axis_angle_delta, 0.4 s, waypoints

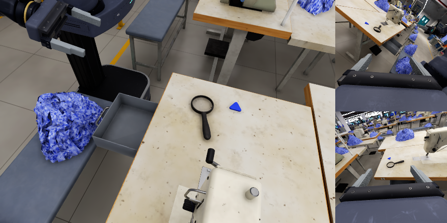R 317 -487 1039, 93 19 -30, 16 -98 -10, 110. L 346 70 974, 25 -91 -32, -82 -38 42, 110. Camera 635 -874 1342, -14 59 -80, 95 30 5

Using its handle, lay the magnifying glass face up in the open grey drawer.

right position: 5.6 0.0 -2.5; rotation: 0.22 0.51 -0.83 7.8
left position: 0.0 0.0 0.0; rotation: 0.23 -0.96 -0.15 0.1
